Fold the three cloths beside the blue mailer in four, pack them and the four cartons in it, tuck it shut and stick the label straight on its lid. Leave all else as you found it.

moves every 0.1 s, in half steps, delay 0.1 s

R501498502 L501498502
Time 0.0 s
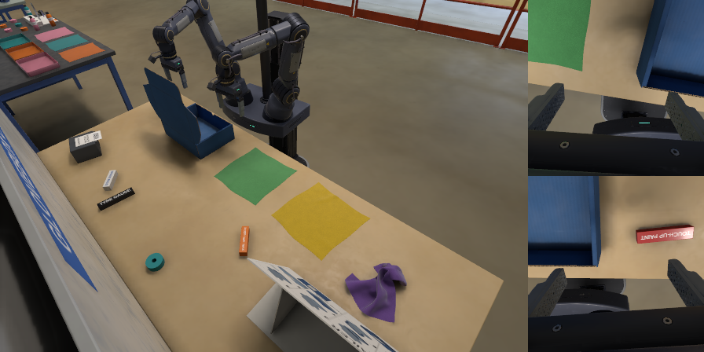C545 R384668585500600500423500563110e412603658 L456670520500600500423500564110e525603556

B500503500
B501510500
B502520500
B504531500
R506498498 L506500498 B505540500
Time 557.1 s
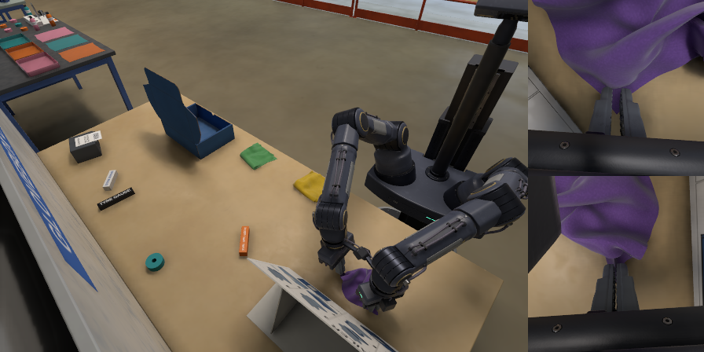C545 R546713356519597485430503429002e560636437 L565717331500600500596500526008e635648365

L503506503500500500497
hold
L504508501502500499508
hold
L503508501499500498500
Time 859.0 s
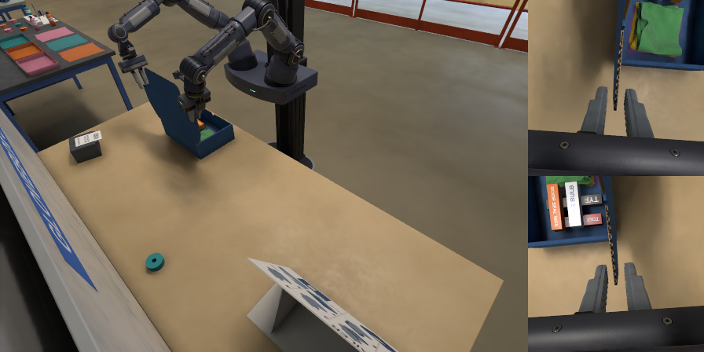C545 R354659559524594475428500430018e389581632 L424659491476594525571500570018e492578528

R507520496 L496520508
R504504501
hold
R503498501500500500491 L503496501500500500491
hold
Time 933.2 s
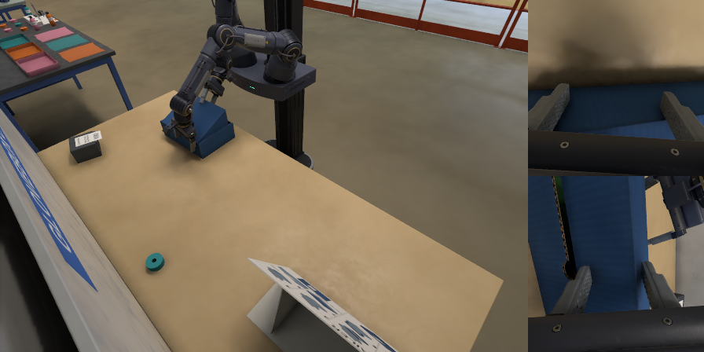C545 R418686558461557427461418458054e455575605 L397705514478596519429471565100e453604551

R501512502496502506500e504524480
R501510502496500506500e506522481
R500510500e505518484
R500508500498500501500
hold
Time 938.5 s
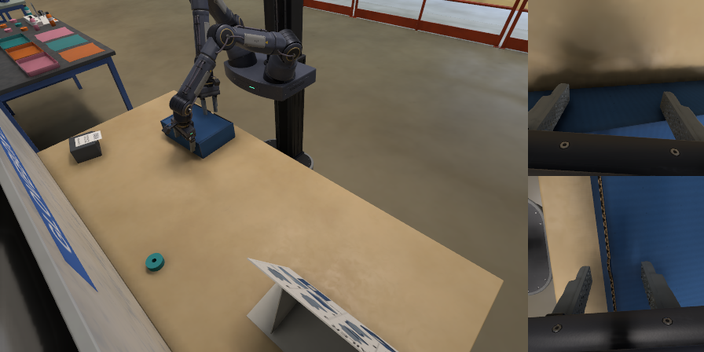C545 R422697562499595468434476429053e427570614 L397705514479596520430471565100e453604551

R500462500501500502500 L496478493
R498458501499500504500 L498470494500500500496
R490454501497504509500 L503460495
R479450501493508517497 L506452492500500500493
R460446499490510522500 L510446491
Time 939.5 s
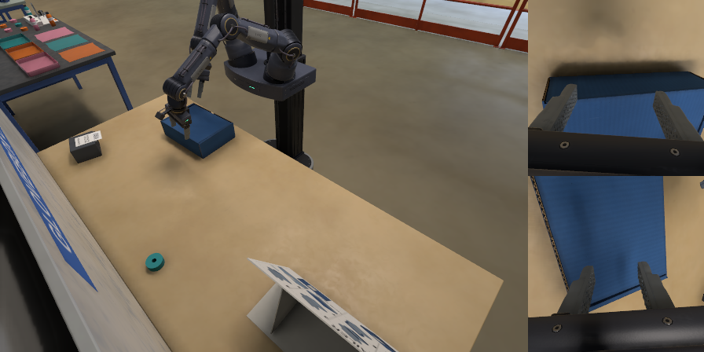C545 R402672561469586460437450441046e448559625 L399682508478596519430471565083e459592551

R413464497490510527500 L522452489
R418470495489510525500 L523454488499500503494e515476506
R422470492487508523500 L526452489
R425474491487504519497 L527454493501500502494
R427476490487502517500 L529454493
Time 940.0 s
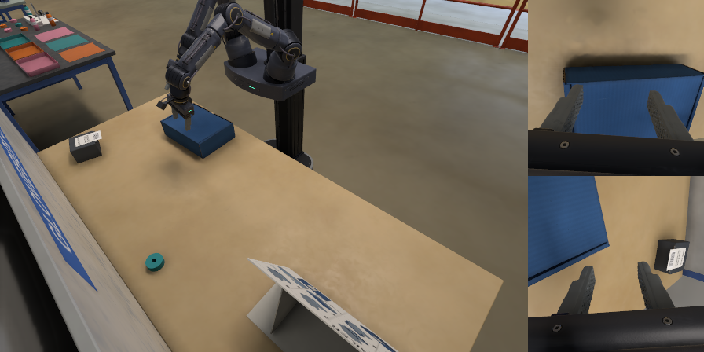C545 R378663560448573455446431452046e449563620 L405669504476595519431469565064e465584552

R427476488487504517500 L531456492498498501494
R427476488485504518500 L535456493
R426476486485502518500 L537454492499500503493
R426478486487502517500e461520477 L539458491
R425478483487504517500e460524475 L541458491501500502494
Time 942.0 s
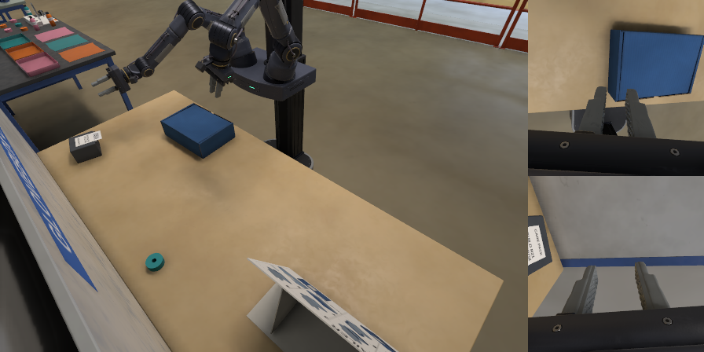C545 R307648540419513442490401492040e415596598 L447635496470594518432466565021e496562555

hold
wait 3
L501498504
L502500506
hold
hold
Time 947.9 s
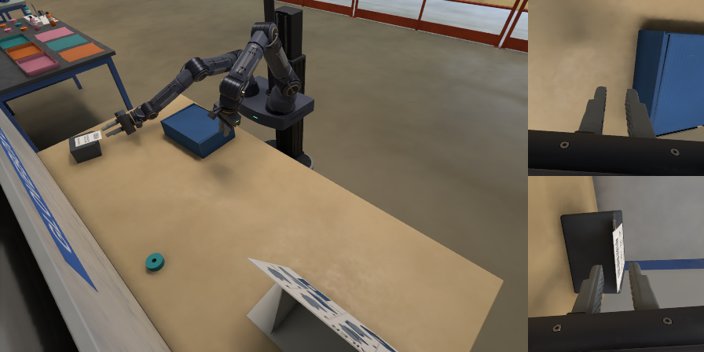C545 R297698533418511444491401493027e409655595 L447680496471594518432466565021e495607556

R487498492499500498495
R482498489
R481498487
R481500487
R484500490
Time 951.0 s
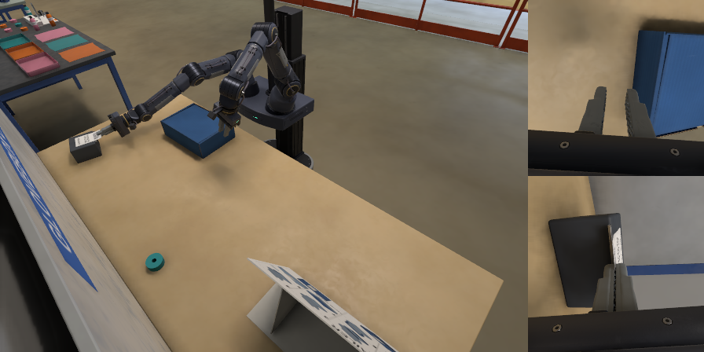C545 R291698529418511443490401494000e403662597 L447680496471594518432466565021e495607556

R508488506
R508486504
R508488504
R508490506
R508488506
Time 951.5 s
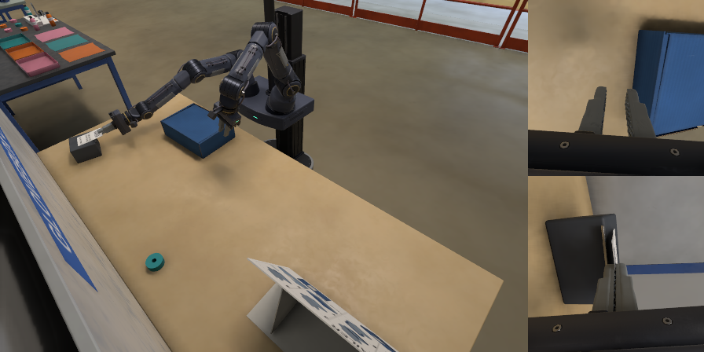C545 R293696530418512443490401494000e405658597 L447680496471594518432466565021e495607556

R508488506
R508490506
R506490506
R506492504
hold
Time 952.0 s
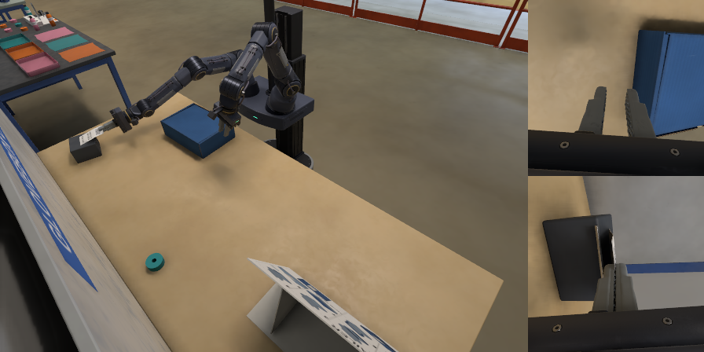C545 R295693531418512443490401494000e407654597 L447680496471594518432466565021e495607556

hold
R501496502
hold
hold
hold
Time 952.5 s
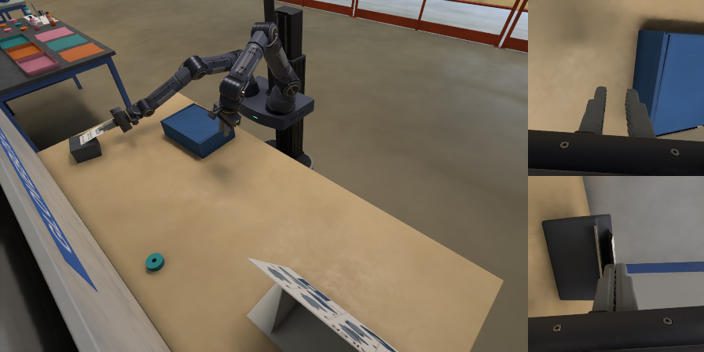C545 R295693531418512443490401494000e407654597 L447680496471594518432466565021e495607556

R499496503
hold
hold
hold
R501494504
R503490503
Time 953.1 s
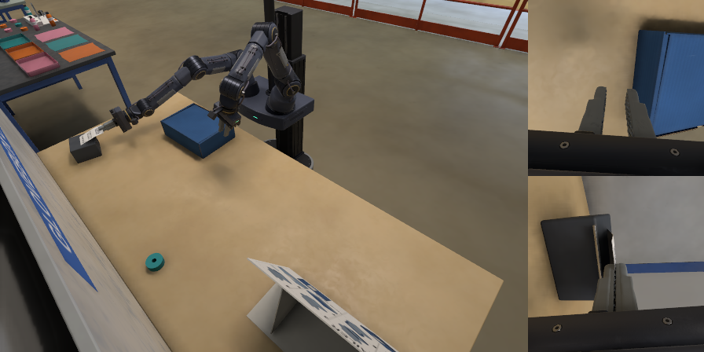C545 R295693531418512443490401494000e407654597 L447680496471594518432466565021e495607556

R505482503
R506476504
R509468508
R511462509
R514460510
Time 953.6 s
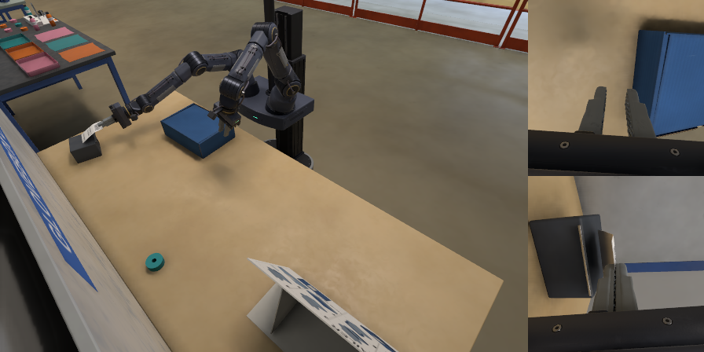C545 R297686532418511443490401494000e409647598 L447680496471594518432466565021e495607556

R519460513
R526464515500498500500
R535468518500496500500
R547472522500496500500
R558474523500494500500
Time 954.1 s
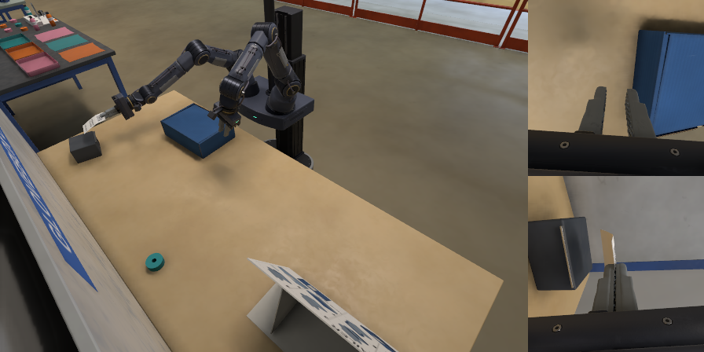C545 R304677536419512442490401494000e413637601 L447680496471594518432466565021e495607556

R565476525500494500500
R569480526500494500500
R571484525500494500500
R574486526500494500500
R571490523500494500500
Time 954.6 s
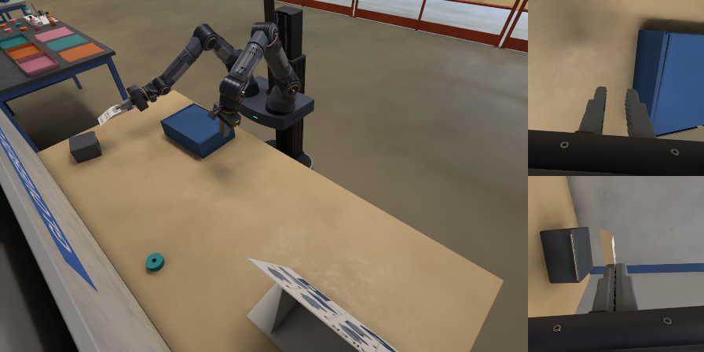C545 R322672542423512437491401493000e425623607 L447680496471594518432466565021e495607556

R569494519500494500500
R567498518502494499500e531472524
R566498516502494499500
R569498513500494500500 L501498502
R569498511500494500500
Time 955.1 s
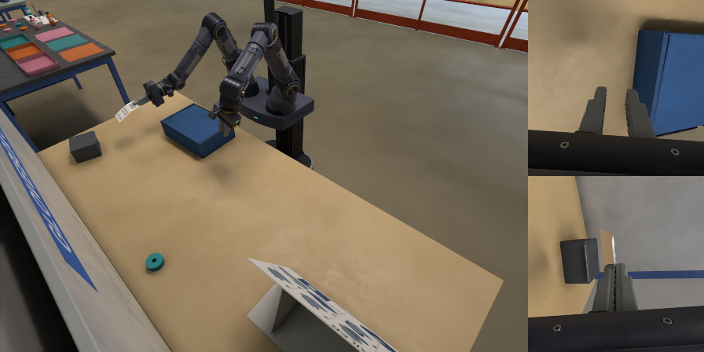C545 R344671547427512433491401492000e438612615 L447680496471594518432466565021e495607556

R568500509500494500500
R571498511500494500500
R573498510500494500500
R572498508500494500500
R571500506500494500500
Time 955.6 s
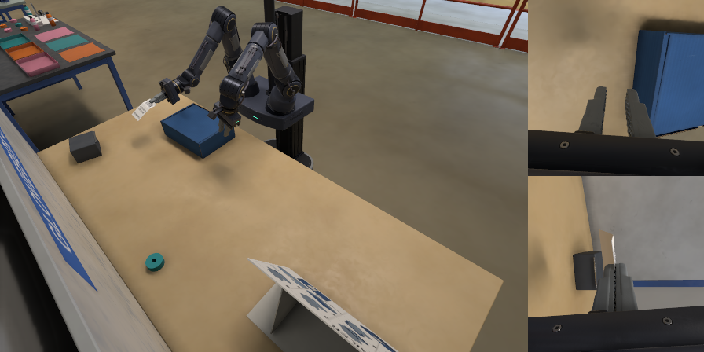C545 R363671549431513429491401491000e450608620 L447680496471594518432466565021e495607556

R571500506500494500500
R571498506500494500500
R571498506499494498500
R569500505499494498500
R569500505502494499500
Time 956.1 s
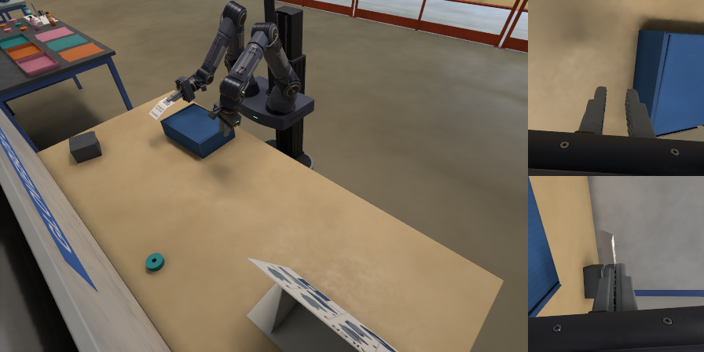C545 R383672550435513425491401490000e462605626 L447680496471594518432466565021e495607556

R567500505502494499500
R569504505500494500500
R564512504500494500500
R563518505500494500500
R556520505500494500500
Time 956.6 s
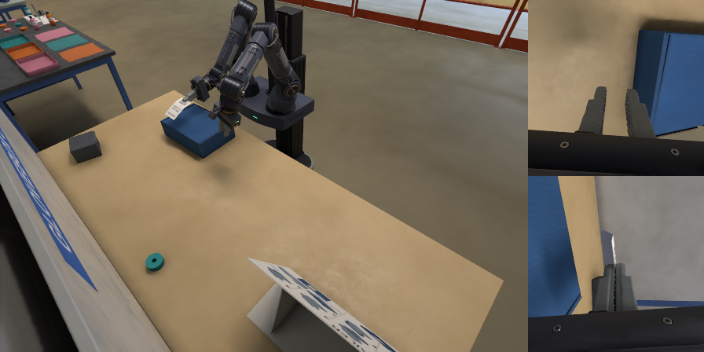C545 R401674550440514421491401489000e475606630 L448680496471594518432466565021e495607556

R549520503
R543518503498496501500
R535516503
R526514502500496500500e508504498
R521510501e496498499
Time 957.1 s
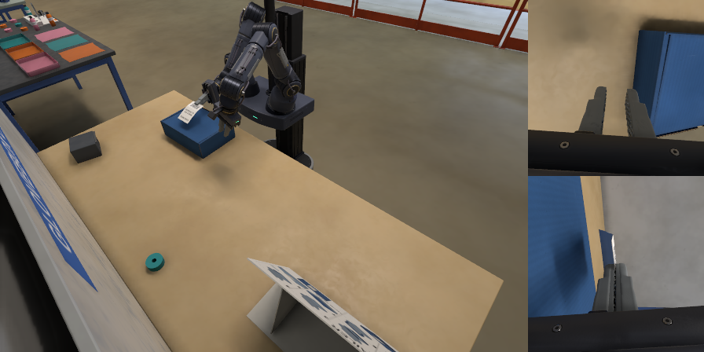C545 R411679551442513419492401489000e482609630 L448680496471594518432466565021e495607556

R513506502e497498499
R509502503
hold
hold
hold
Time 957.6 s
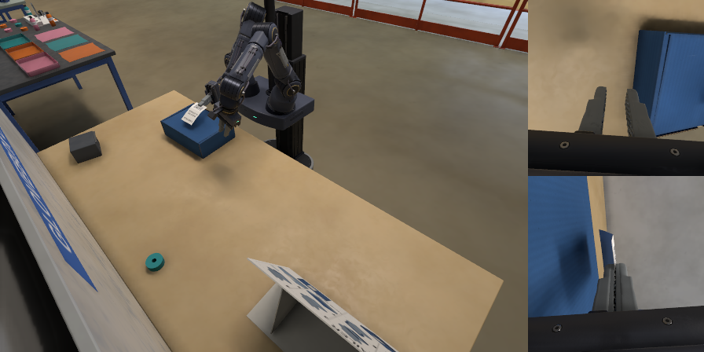C545 R414680551443514419492401489000e482610630 L448680496471594518432466565021e495607556

hold
L496494508
L489490512497500499497
L478484522497500497500
L466478530498500494500
L456474538498498492500
L449474544498498492495
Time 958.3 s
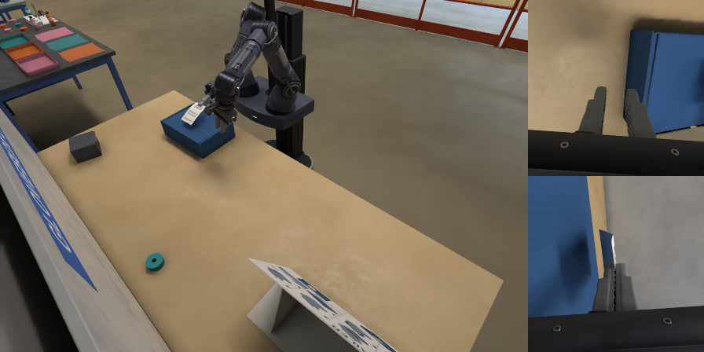C545 R414680551443514419492401489000e482609630 L443677500473595517431469565018e494606559

L448476548498500492500
L447482549498500492500
L447490549496500493500e468502530
L447496549496500493496
L445496550498500494500
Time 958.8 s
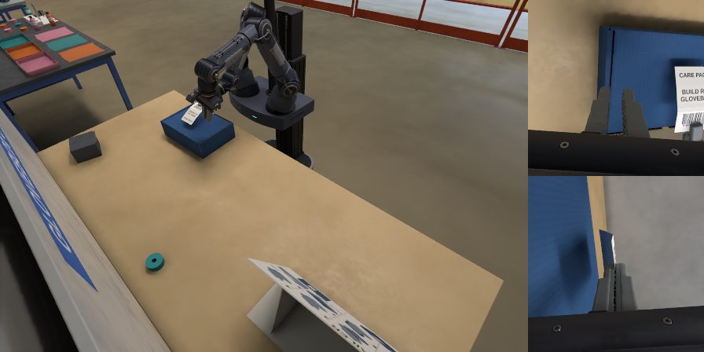C545 R414680551443514419492401489000e482610630 L427672513480597513428477565008e485605568

L445498550498500494500
L447500549496500495500
L445500550496500495500
L445502550498500494500
L447502549498500494493
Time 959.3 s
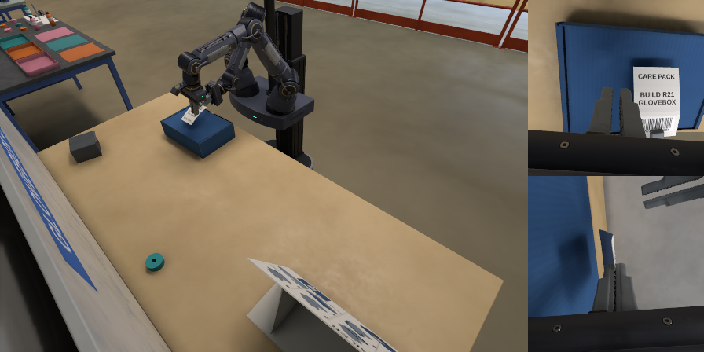C545 R414680551443514419492401489000e482609630 L413672525486598511427482566008e478607573

L452502545
L460500538497502499500e469514521
L473500528499500498500
L485500518499500498500
L494500508
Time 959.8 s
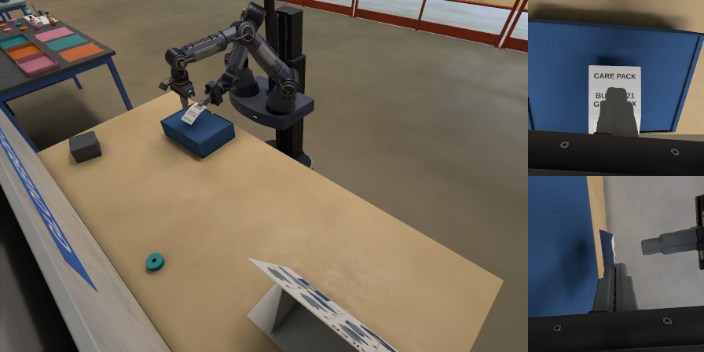C545 R413680551443514419492401489000e482609630 L401673536489599509426486566000e470612578

hold
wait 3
L500498500
L502498499
hold
hold
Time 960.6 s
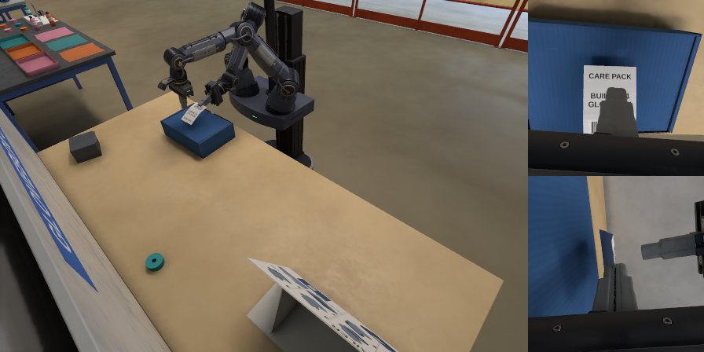C545 R414680551443514419492401489000e482609630 L401673536490599509427486566000e470612578

hold
R500500500 L501502502
R499502498 L501504502497500499500
R499506498 L500508500497500497500
R499510496 L500512500496500495500
R498512494 L500516500496500495500
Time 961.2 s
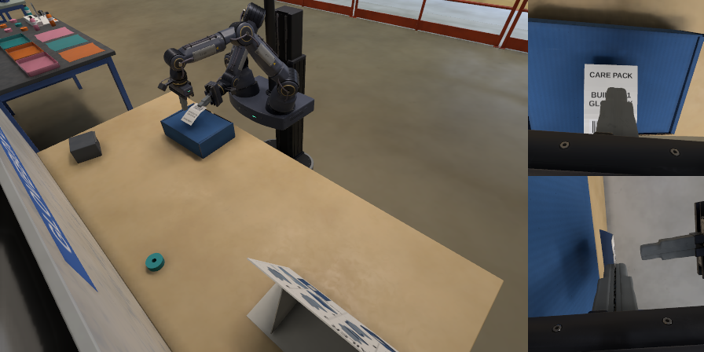C545 R413681550443514419492401489000e482611627 L401675536491599508426488567000e468613579

R497512497 L501518502494500496500
R497514499500502500500 L501518502494500496500
R500516500 L501518502496500495500
R500516500 L500520500496500495500
R500514500 L500520500497500497500
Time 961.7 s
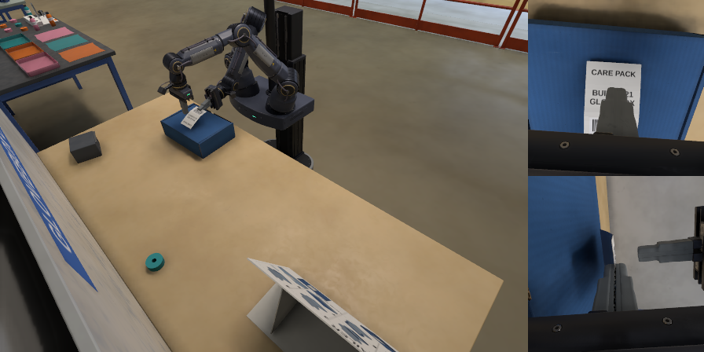C545 R413685549442514419492401489000e483613624 L401680536495600504426494567000e466614580

R501514502 L501518502497500497500
R503514503 L501518502497500497500
R504516505 L500518500497500497500
R504514507 L500518500
R504512505 L500516500497500499500
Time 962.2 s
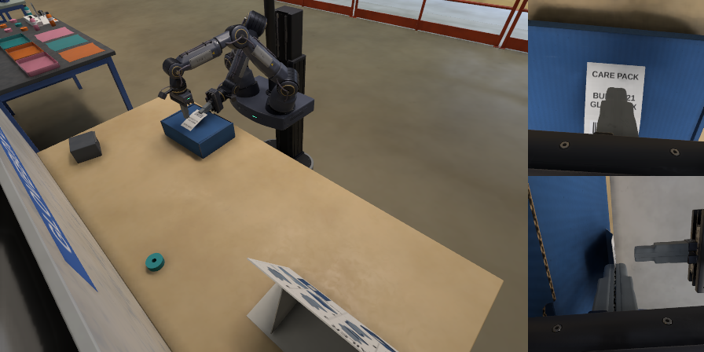C545 R413690549442514419492401489000e484617619 L400686536499600501426499567000e464616581

R504510505 L501514502
R503508503 L501510502499500498500
R501504504 L501506502
R501500502
L501498502498500501500
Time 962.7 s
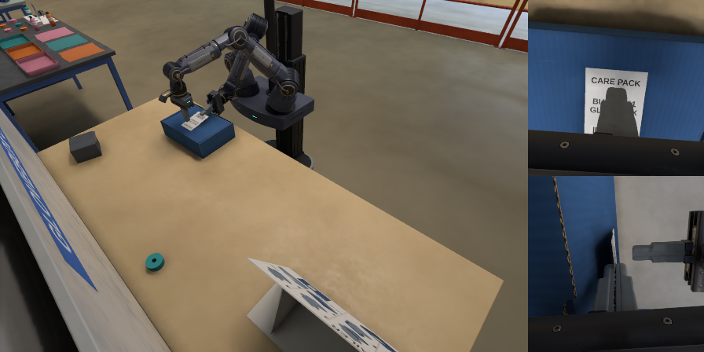C545 R413692550442514419492401489000e484618618 L400689535500600500426500567000e463617581

hold
hold
L503506501
L503514501
L501518502
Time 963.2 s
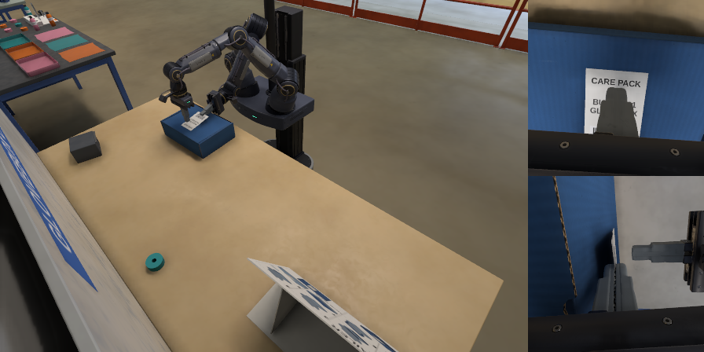C545 R413692550442514419492401489000e484618618 L400689535500600499426500567000e463617581

L501520502502500499500
L503520501
L503516501
hold
L501500502
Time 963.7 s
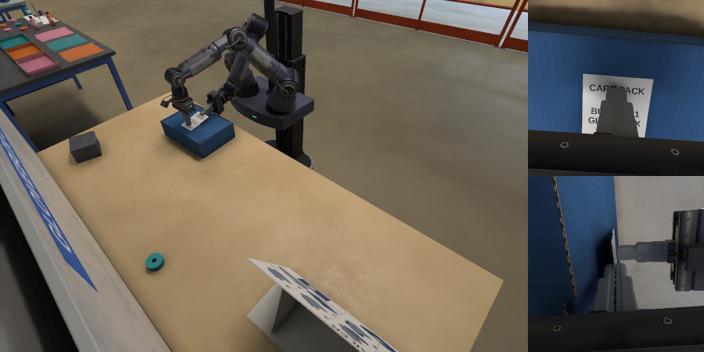C545 R413692550442514419492401489000e484618618 L400695535500600500426500567000e462618581

hold
hold
L501500502
L501504502
L501506502499500503500
L501506502
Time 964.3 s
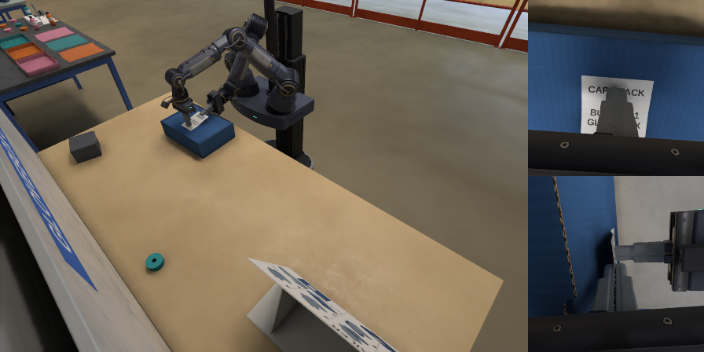C545 R413692550442514419492401489000e484618618 L400696535500600500426500567000e462618581

L501504504
L501498502
hold
hold
hold
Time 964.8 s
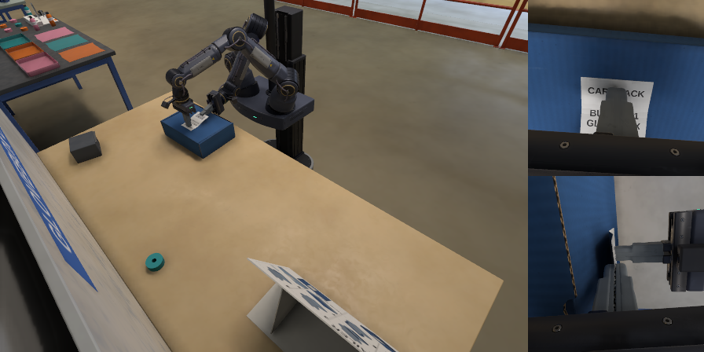C545 R413692550442514419492401489000e484618618 L400696536499600500426500567000e462618581

hold
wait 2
L501500502
L501504502
L501506502
hold
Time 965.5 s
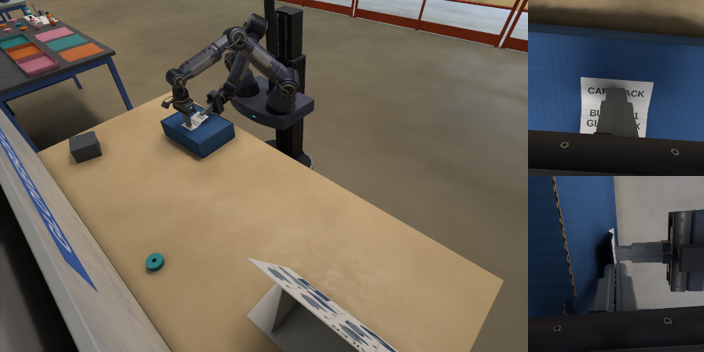C545 R413692550442514419492401489000e484618618 L400696536499600500426500567000e462618581

hold
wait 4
L501504502
hold
hold
R501496502500500500514
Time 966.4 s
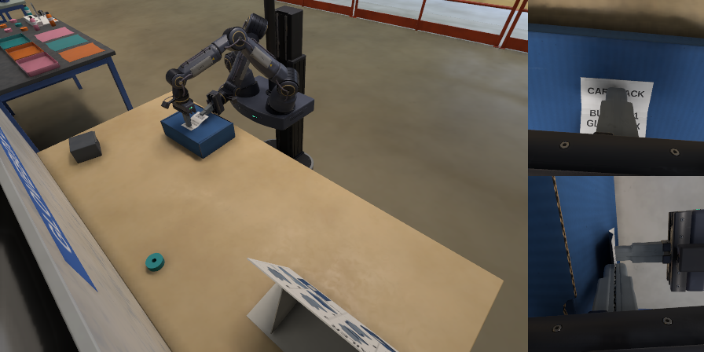C545 R413692550442514419492401489000e484618618 L400696536499600500426500567000e462618581

R501494502
R501494502
R503494503
hold
hold
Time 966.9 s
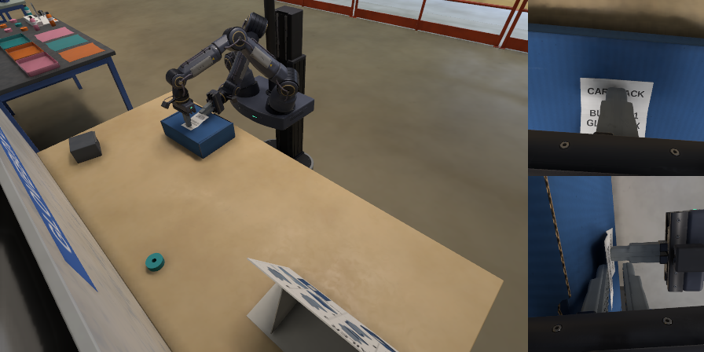C545 R413691550442514419492401489014e484617619 L400696536499600500426500567000e462618581

hold
hold
R504498505
R505498509
R508498510
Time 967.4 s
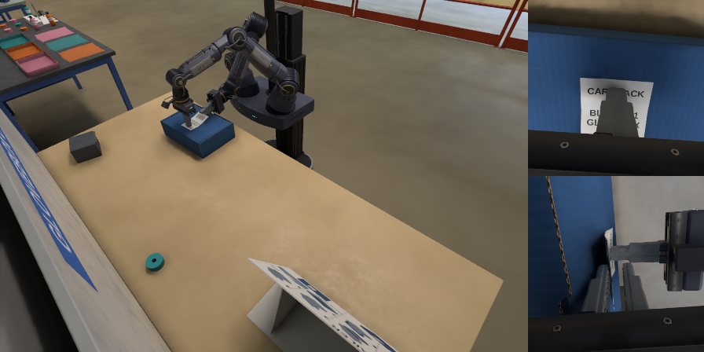C545 R414691550442514419492401489014e484617619 L400696536499600500426500567000e462618581

R510498511
R513496515 L501506502
R514496517
R513496515 L501504502
R513494515
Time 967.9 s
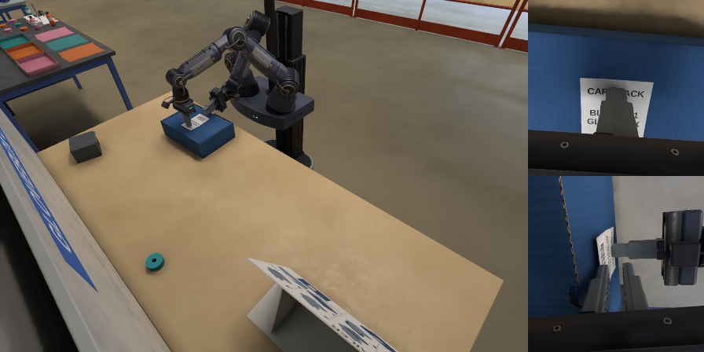C545 R417691554442514419492401489014e487617622 L400696536499600500426500567000e462618581

R511494513
R508494510
R504496505
L501506502
hold
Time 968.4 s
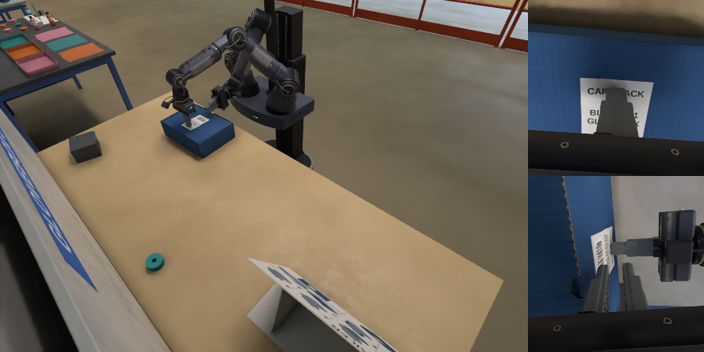C545 R419690556442514420492401489014e488615625 L400696536499600500426500567000e462618581

L501504502
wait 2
R496498508
R488498514502502499500
R473496526503506497500
R461492534505508496500
R448488547506512494500
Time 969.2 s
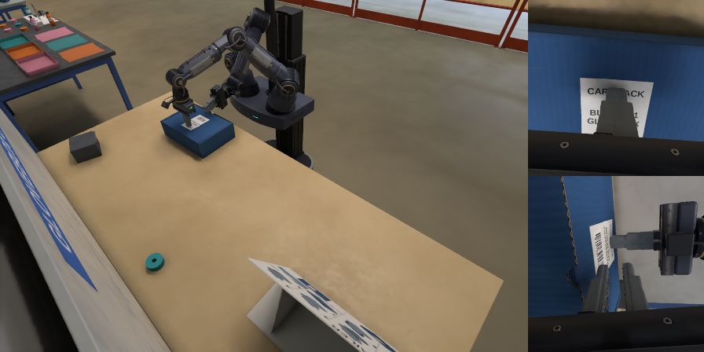C545 R416689559441515421491401488014e486614626 L400696536499600500426500567000e462618581

R438486556508514493510
R433484560510514492500
R433482560510516491517
R432480562510518491500
R435478559510518491522
